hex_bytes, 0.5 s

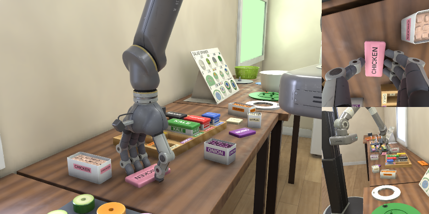R -40 337 722, 0 100 0, -72 0 69, 52, tips 0 -41 176, 30 34 178, 0 35 178, -30 35 178. Base. Camera 1220, 0 24 97, 100 2 0

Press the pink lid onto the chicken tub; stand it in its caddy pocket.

83F8514EF81080C6DDC138008038048007F48038007EE803800800800800800800
